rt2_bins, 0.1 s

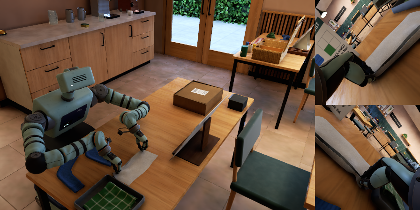R 608 -96 22, 14 0 -99, 99 0 14, 0, tips 14 26 104, 18 38 104, 4 36 104. L 609 116 21, 14 0 -99, -99 0 -14, 0, tips 13 -23 104, 17 -35 103, 4 -33 103. Base. Camera 1289 -777 968, -48 72 -50, 83 56 2

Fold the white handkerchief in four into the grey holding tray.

0 128 128 128 128 128 128 255 128 128 128 128 128 128 128 128 128 128 128 128 128 128 128 255 128 128 128 128 128 128 128 128 128 128 128 128
